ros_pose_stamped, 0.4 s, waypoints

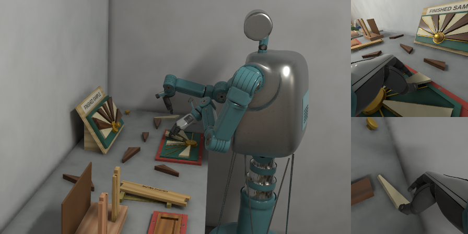R 610 -226 815, -22 -20 -95, 68 -73 0, 29, tips 15 16 125, 15 77 126, 6 44 74. L 448 66 802, 56 -7 -83, -13 -99 0, 11, tips 15 -29 124, 15 -67 125, 7 -44 67. Base. Camera -285 1696 1529, 38 -86 -34, -90 -43 7
right_pose: {position: {x: 0.6101, y: -0.2264, z: 0.8146}, orientation: {x: 0.919, y: 0.364, z: -0.140, w: 0.055}}
right_gripper: {position: 0.0288}
right_thumb: {thumb_x: 0.0151, thumb_y: 0.0164, thumb_z: 0.1246}
right_index: {index_x: 0.0150, index_y: 0.0769, index_z: 0.1257}
right_middle: {middle_x: 0.0064, middle_y: 0.0436, middle_z: 0.0742}
left_pose: {position: {x: 0.4477, y: 0.0658, z: 0.8020}, orientation: {x: 0.954, y: -0.062, z: 0.293, w: 0.019}}
left_gripper: {position: 0.0111}
left_thumb: {thumb_x: 0.0151, thumb_y: -0.0291, thumb_z: 0.1239}
left_index: {index_x: 0.0154, index_y: -0.0666, index_z: 0.1250}
left_middle: {middle_x: 0.0068, middle_y: -0.0438, middle_z: 0.0668}
base: {forward: 0.0000, left: 0.0000, turn_left: 0.000}

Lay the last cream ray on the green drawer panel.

right_pose: {position: {x: 0.6125, y: -0.2268, z: 0.8104}, orientation: {x: 0.921, y: 0.360, z: -0.138, w: 0.054}}
right_thumb: {thumb_x: 0.0150, thumb_y: 0.0165, thumb_z: 0.1247}
right_index: {index_x: 0.0150, index_y: 0.0764, index_z: 0.1257}
right_middle: {middle_x: 0.0064, middle_y: 0.0436, middle_z: 0.0743}
left_pose: {position: {x: 0.4480, y: 0.0658, z: 0.8024}, orientation: {x: 0.954, y: -0.062, z: 0.292, w: 0.019}}
left_gripper: {position: 0.0000}
left_thumb: {thumb_x: 0.0153, thumb_y: -0.0327, thumb_z: 0.1230}
left_index: {index_x: 0.0158, index_y: -0.0629, index_z: 0.1242}
left_middle: {middle_x: 0.0068, middle_y: -0.0439, middle_z: 0.0662}
base: {forward: -0.0001, left: 0.0001, turn_left: 0.000}
